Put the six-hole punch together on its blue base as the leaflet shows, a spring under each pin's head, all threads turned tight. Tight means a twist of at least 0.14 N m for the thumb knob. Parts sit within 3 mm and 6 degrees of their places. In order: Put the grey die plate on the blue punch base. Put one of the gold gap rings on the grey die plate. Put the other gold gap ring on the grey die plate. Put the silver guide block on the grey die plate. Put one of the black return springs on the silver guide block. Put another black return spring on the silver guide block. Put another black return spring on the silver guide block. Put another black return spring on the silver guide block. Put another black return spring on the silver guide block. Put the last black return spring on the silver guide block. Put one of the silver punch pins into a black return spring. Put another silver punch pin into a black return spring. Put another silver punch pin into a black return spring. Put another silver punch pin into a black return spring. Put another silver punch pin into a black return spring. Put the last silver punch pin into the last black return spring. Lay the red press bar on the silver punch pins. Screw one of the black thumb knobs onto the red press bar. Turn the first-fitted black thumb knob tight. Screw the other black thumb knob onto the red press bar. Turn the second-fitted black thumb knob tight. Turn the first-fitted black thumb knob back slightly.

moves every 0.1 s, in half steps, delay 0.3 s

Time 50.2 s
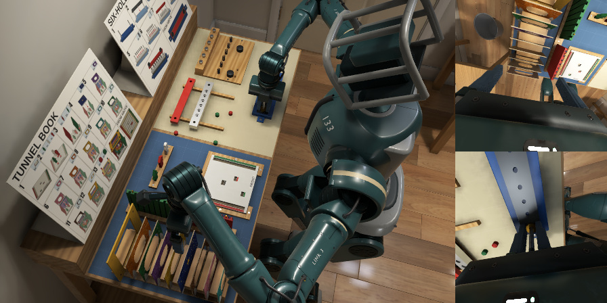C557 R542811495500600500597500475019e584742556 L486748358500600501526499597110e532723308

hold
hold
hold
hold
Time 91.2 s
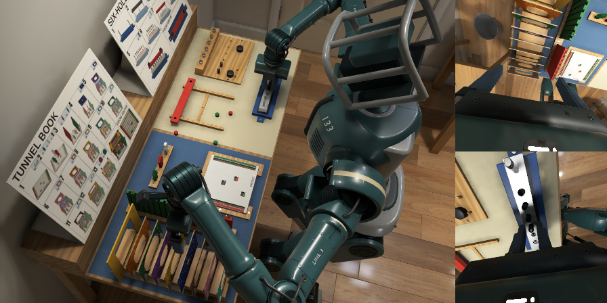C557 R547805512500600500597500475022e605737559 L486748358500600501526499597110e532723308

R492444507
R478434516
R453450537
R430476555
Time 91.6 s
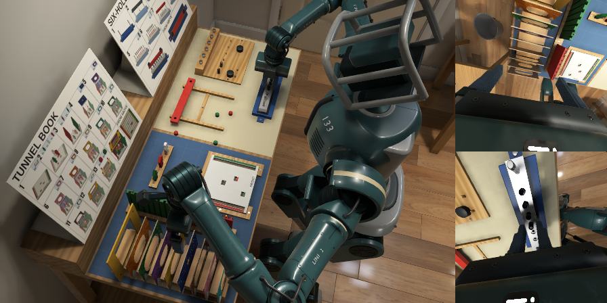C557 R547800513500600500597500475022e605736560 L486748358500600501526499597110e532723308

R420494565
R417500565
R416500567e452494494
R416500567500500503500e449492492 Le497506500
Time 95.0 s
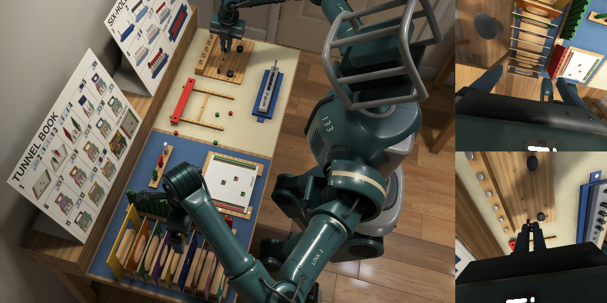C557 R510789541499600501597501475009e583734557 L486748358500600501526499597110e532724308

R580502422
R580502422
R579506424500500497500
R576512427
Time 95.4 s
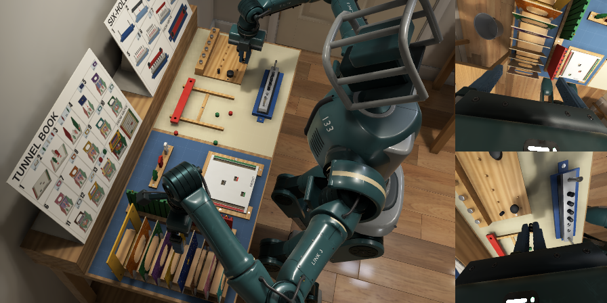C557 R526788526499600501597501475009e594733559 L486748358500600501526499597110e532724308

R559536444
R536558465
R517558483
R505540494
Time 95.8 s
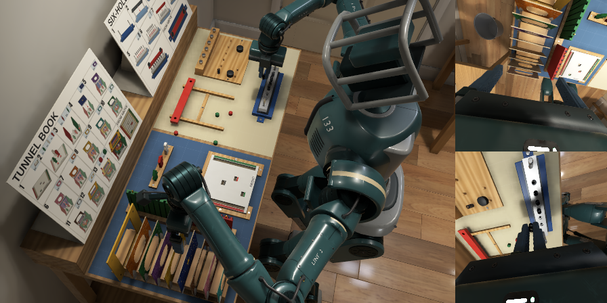C557 R542790510499600501597501475009e599734559 L486748358500600501526499597110e532724308

R501520498
R500508500
hold
hold
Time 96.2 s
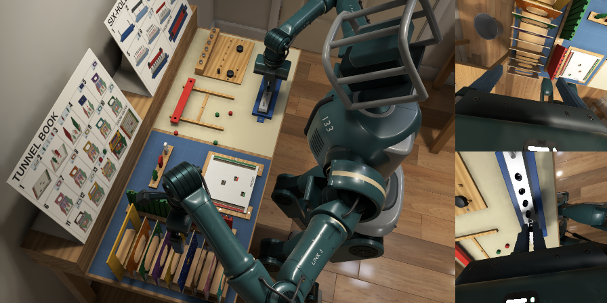C557 R546800507500600500597500475009e600737559 L486748358500600501526499597110e532724308

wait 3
R499504502
R499510502
R499514502e496496499
R498514499
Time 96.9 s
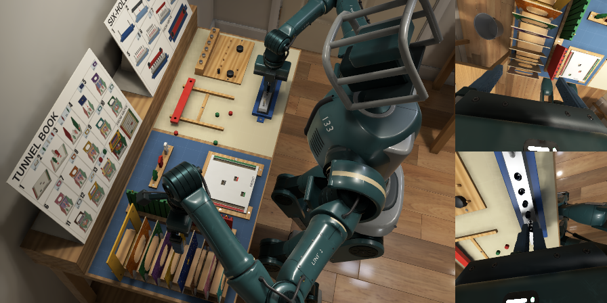C557 R546800507500600500597500475009e600737559 L486748358500600501526499597110e532724308

R498512499
R500512500
R499508502
hold
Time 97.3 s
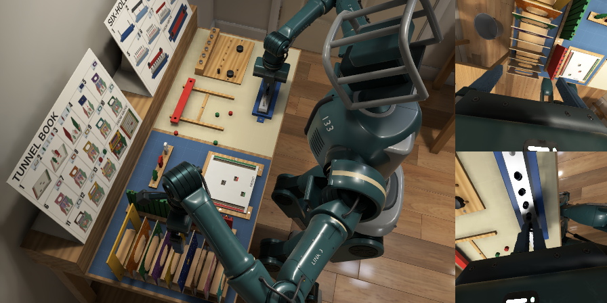C557 R545803507500600500597500475009e599737559 L486748358500600501526499597110e532724308

hold
R500502500500500500513
hold
hold
hold
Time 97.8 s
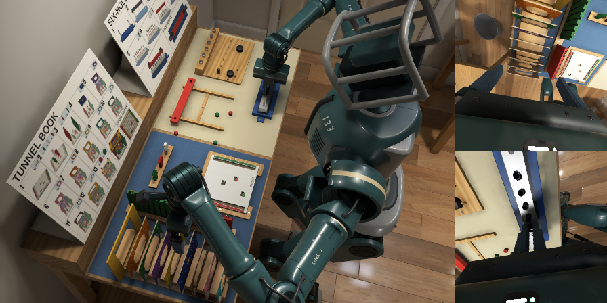C557 R545804507500600500597500475009e599738559 L486748358500600501526499597110e532724308

R500490500
R500474500
R495454504
R487436511
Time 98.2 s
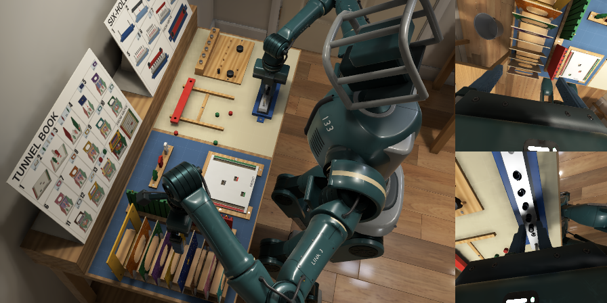C557 R545805507500600500597500475022e599738559 L486748358500600501526499597110e532724308

R467440525
R439464542
R421486553
R414496559
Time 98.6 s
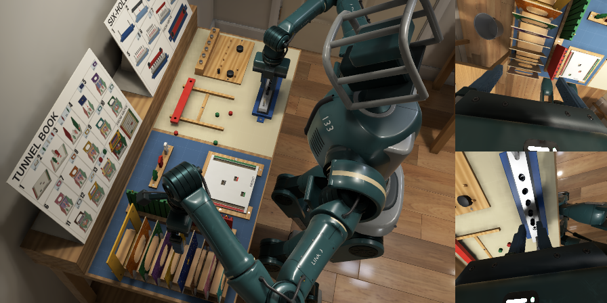C557 R544796508500600500597500475022e599736559 L486748358500600501526499597110e532724308

R415500561e457494491
R415500561e454490491
R415500561
R413502560
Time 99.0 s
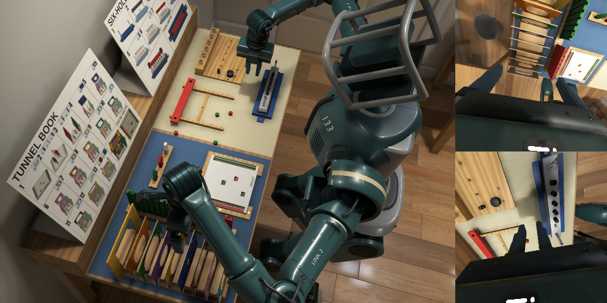C557 R527791520501600500597499475022e591734558 L486748358500600501526499597110e532724308

R424522553
R443554540500500503500
R465578527
R485586514
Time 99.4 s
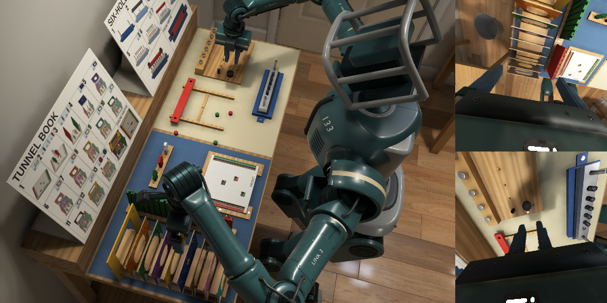C557 R512791531501600500597499475022e583733556 L486747358500600501526499597110e532724308

R498576503
R501556498
R500532500
R500514500
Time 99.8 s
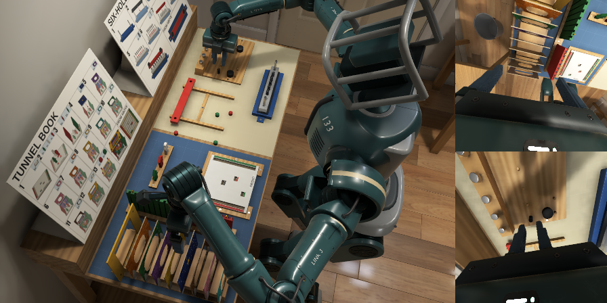C557 R503804537500600500597500475022e576738554 L486748358500600501526499597110e532724308

hold
hold
hold
R502500501500500500478
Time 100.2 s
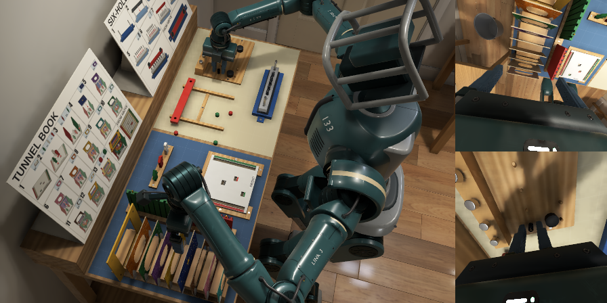C557 R503812537500600500597500475022e576741554 L486748358500600501526499597110e532724308

hold
R500500500
hold
hold
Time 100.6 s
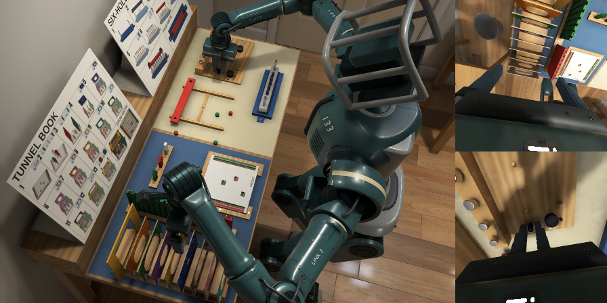C557 R504812537500600500597500475013e576741554 L486748358500600501526499597110e532724308

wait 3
R500482500
R500462500
R500434500
R502416497
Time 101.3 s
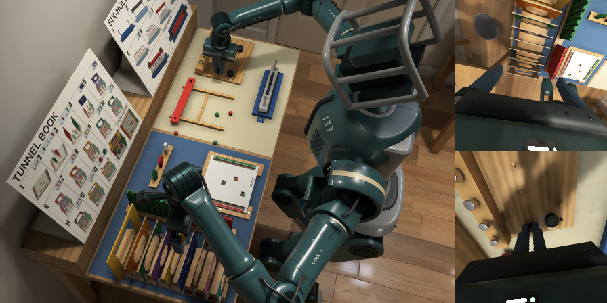C557 R504812537500600500597500475009e576741554 L486748358500600501526499597110e532724308

R513408485
R530418473e522466507
R553448455
R572480439500500497500
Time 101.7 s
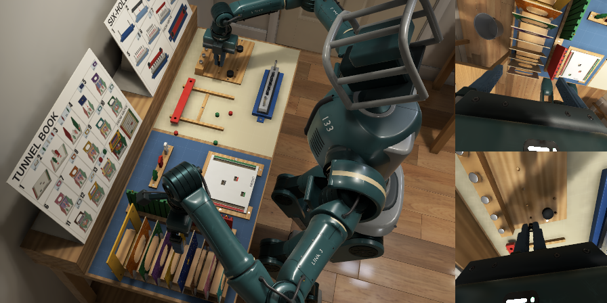C557 R504800537499600500597501475009e577737554 L486748358500600501526499597110e532724308

R581498431
R583500427
R583502427
R583504427
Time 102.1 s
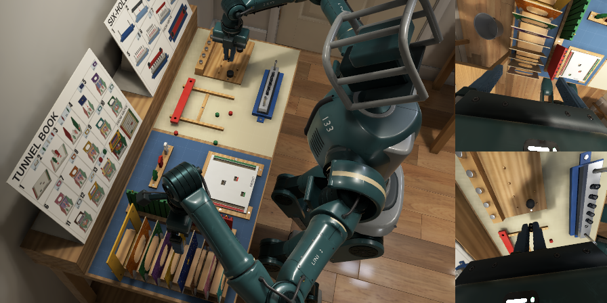C557 R514788528499600501597501475009e584733557 L486748358500600501526499597110e532724308

R582506429
R578512431
R559534447
R537558467500500497500e496510502
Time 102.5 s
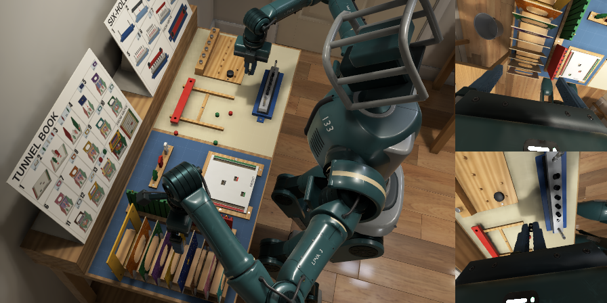C557 R531788513499600501597501475009e592733558 L486748358500600501526499597110e532724308

R516558485
R504540495
R500520500
hold
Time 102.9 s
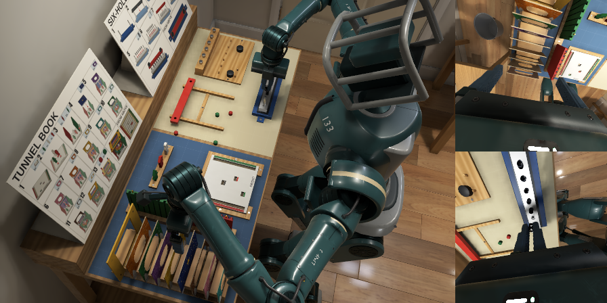C557 R544795502500600501597500475009e593735559 L486748358500600501526499597110e532724308

hold
hold
hold
hold
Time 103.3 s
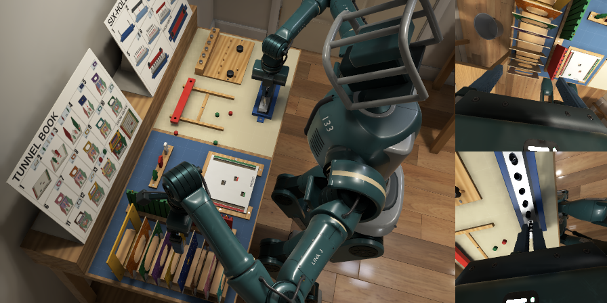C557 R544800502500600500597500475009e593737559 L486748358500600501526499597110e532724308

hold
R500506500
R500512500
R500514500
R498514499
R497514500
R500512500
R502508501
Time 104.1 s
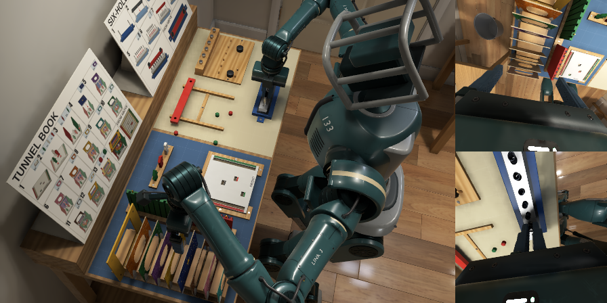C557 R544802502501600500597500475009e593737559 L486748358500600501526499597110e532724308

hold
hold
R500502500500500500517
hold
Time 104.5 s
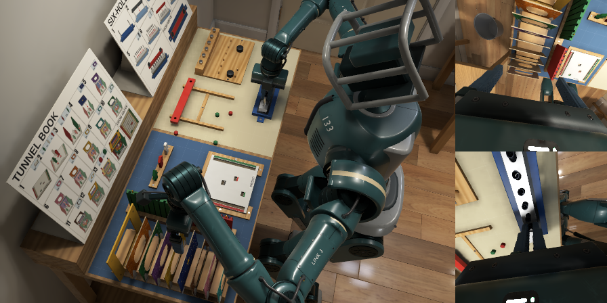C557 R544804502500600500597500475009e592738558 L486748358500600501526499597110e532724308

hold
hold
R500490500
R500474500
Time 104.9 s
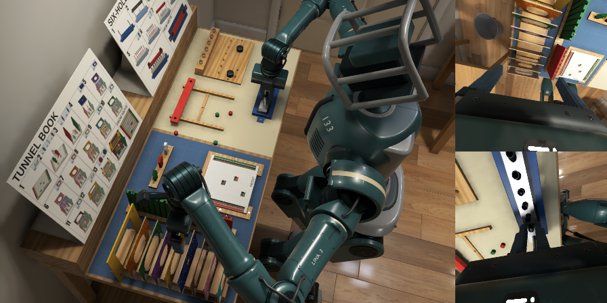C557 R544805502500600500597500475021e592738558 L486748358500600501526499597110e532724308

R498452506
R491434516
R477438538
R461462566
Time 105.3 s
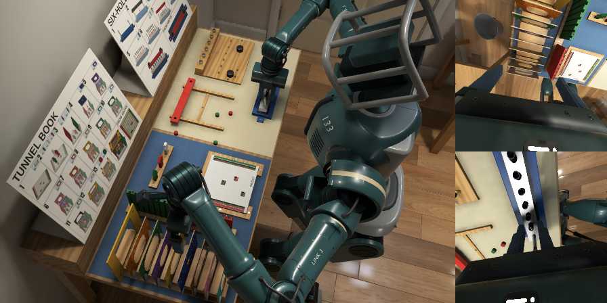C557 R544802502500600500597500475026e593737559 L486748358500600501526499597110e532724308

R450486588500500500500
R447498595
R447502592
R447500592
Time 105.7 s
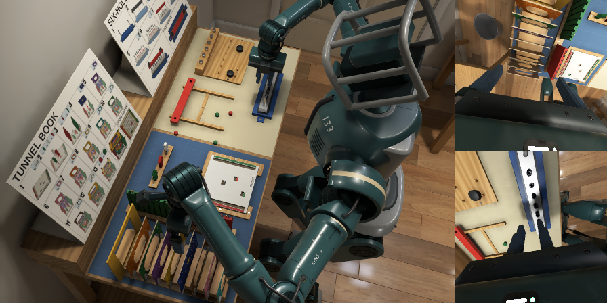C557 R539791509500600500597500475026e596734559 L486748358500600501526499597110e532724308

R446500594
R446500594500500503500e481494496
R447500592e476492495
R446500594
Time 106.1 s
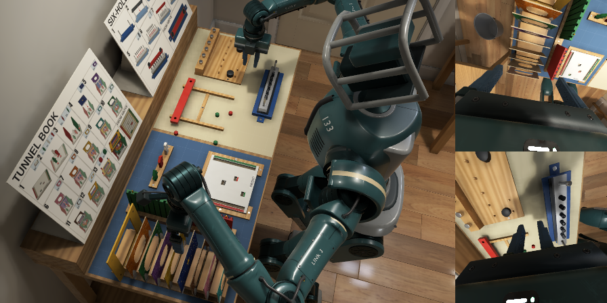C557 R527791532501600500597499475026e596735559 L486748358500600501526499597110e532724308

R444502593
R445500591
R447500592
R446502594
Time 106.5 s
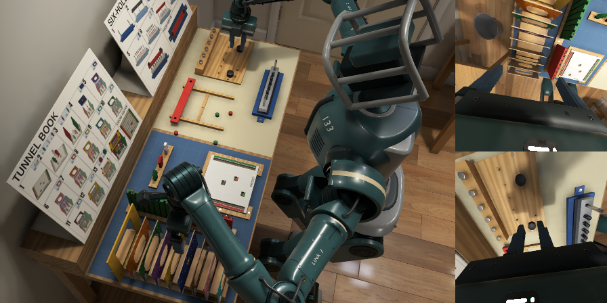C557 R517791549500600499597500475026e592734558 L486748358500600501526499597110e532724308

R446508590
R449516582
R459530566503500502500
R474556543
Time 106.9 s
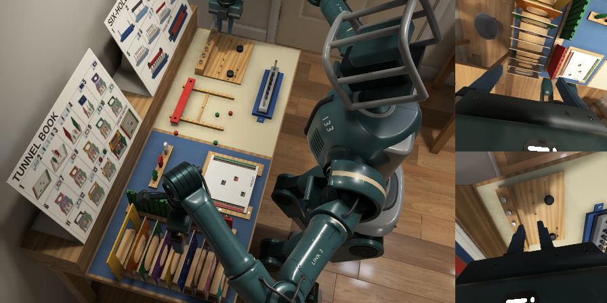C557 R506791568501600499597499475026e580734556 L486748358500600501526499597110e532724308

R489572519
R495564506
R497542500
R500520500
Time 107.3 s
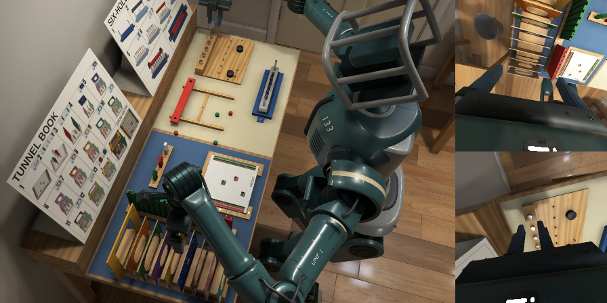C557 R498797582500600499597500475026e566737549 L486748358500600501526499597110e532724308

hold
hold
hold
hold
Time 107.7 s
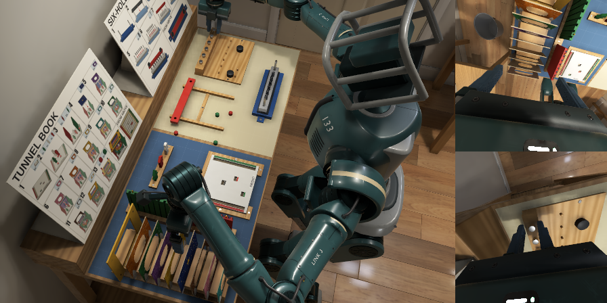C557 R498807583500600500597500475026e564742548 L486748358500600501526499597110e532724308

R503500500
R504500498
hold
hold
hold
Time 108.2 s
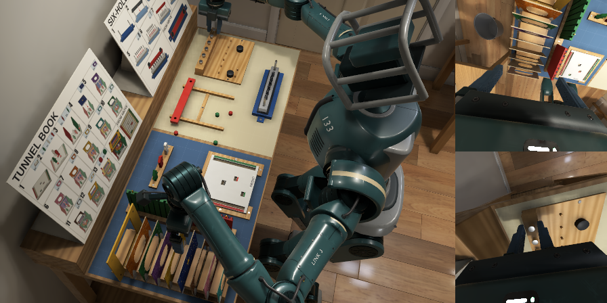C557 R498807582500600500597500475026e565742548 L486748358500600501526499597110e532724308

R500500500500500500474
hold
hold
hold
hold
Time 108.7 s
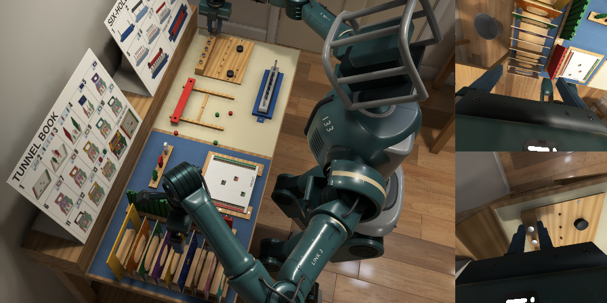C557 R498807582500600500597500475020e565742548 L486748358500600501526499597110e532724308

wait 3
R500484500
R500464500
R500438500
R501422498
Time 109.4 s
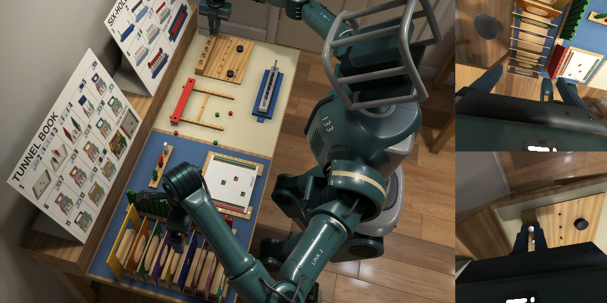C557 R498807582500600500597500475012e565742548 L486748358500600501526499597110e532724308

R510410490
R524414478
R542442456
R560476440498500499500e587488534
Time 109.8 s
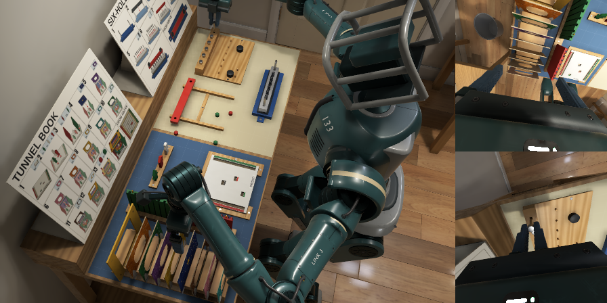C557 R498795582500600500597500475012e566737549 L486748358500600501526499597110e532724308

R569496429e595496530
R573500425
R574502423
R573500425
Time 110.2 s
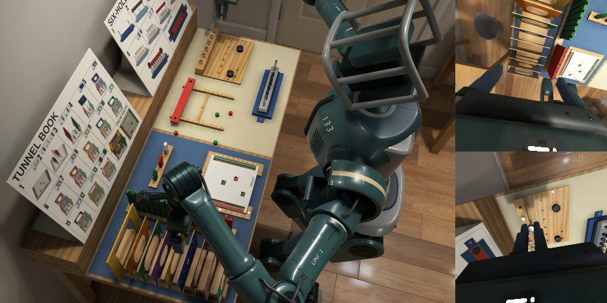C557 R506783574500600501597501475012e580731555 L486748358500600501526499597110e532724308

R573500425
R571502423
R571502423
R574502423
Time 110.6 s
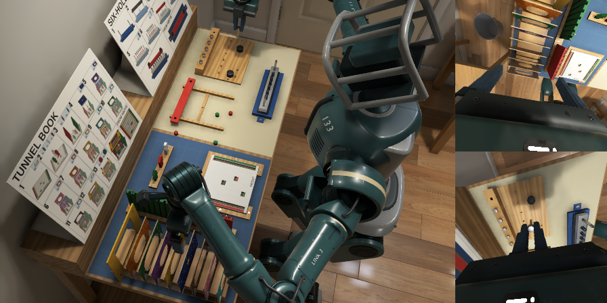C557 R522783559499600501597501475012e597732559 L486748358500600501526499597110e532724308

R574502423
R572504426
R561518438498500496500
R546536452
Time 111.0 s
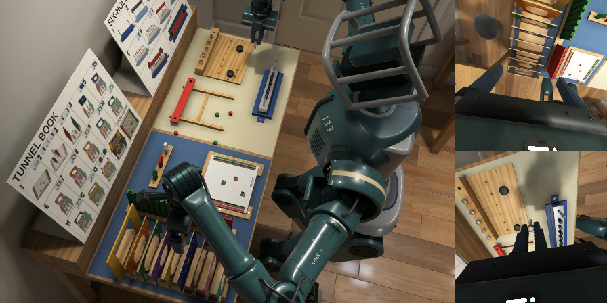C557 R537783543499600501597501475012e611734559 L486748358500600501526499597110e532724308

R527542470
R511536488
R502520497
R500508500
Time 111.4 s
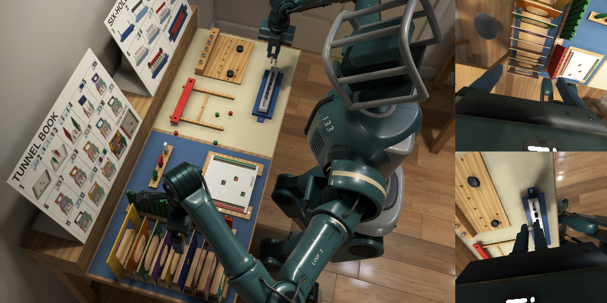C557 R549786530500600500597500475012e619735558 L486748358500600501526499597110e532724308

hold
hold
hold
hold
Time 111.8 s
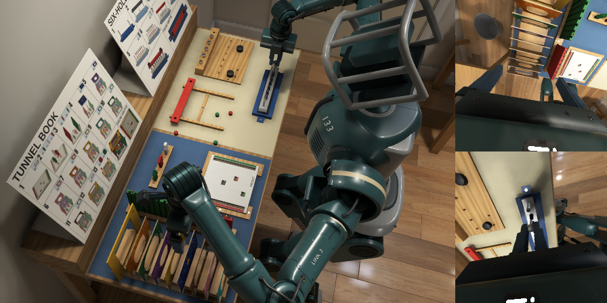C557 R551791528500600500597500475012e620735558 L486748358500600501526499597110e532724308

hold
R502502501
R504506501
R503510500
R500512500
R500514500
R502514501
R500518500
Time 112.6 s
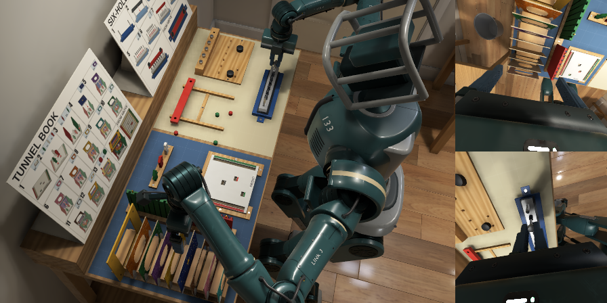C557 R551792528500600500597500475012e621735558 L486748358500600501526499597110e532724308

R500522500
R500524500
R500522500502500501500
R498516499
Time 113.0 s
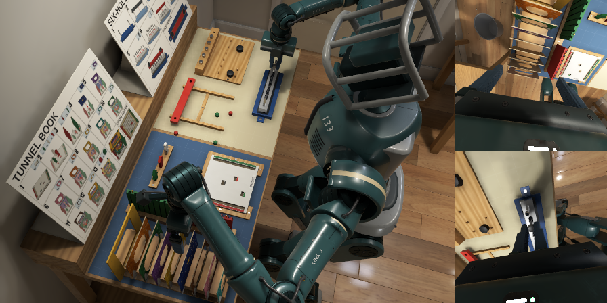C557 R551795528500600500597500475012e621735558 L486748358500600501526499597110e532724308

R498512499
R499508502
R500504500
R500502500
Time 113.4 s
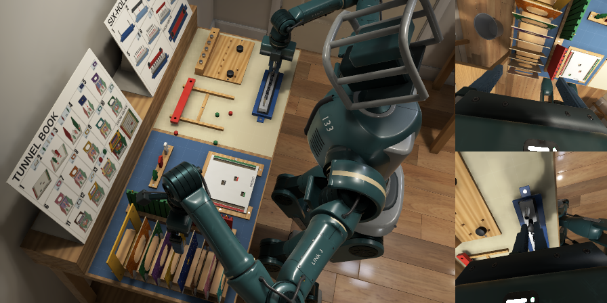C557 R551800528500600500597500475012e620736558 L486748358500600501526499597110e532724308

hold
hold
hold
R500500500500500500514
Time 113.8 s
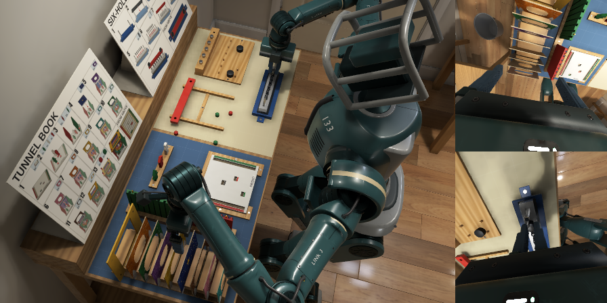C557 R551801528500600500597500475012e620736558 L486748358500600501526499597110e532724308

hold
hold
hold
R500490500
R500474500
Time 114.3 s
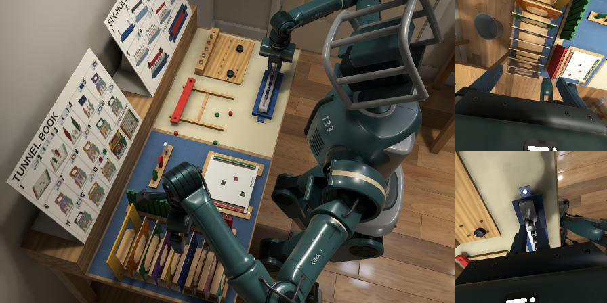C557 R551801528500600500597500475023e620736558 L486748358500600501526499597110e532724308

R488460509
R472452524
R450460540
R432478555
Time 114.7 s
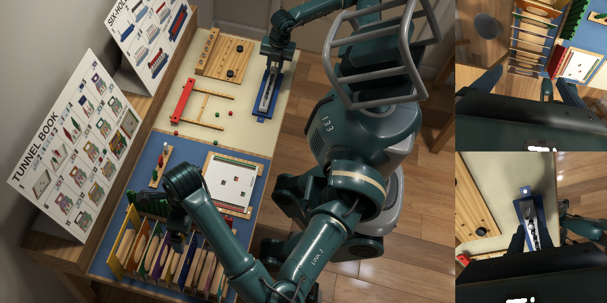C557 R551799528500600500597500475026e620736558 L486748358500600501526499597110e532724308

R423494565e441492506 Le499500502
R420500568
R419500567
R420502565
